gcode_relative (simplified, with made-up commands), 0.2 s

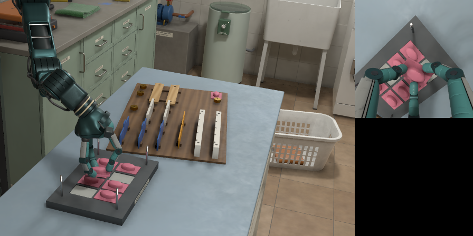R 326 -584 94, 14 -18 -97, -99 5 -15, 37, tips 0 -23 152, 25 14 152, -25 14 152. Base. Camera 364 -1720 800, 12 89 -44, 99 -10 8

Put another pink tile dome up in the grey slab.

G91 G1 X-24.8 Y-3.6 Z-24.6 A5.5 B1.0 C-11.8 S22.1
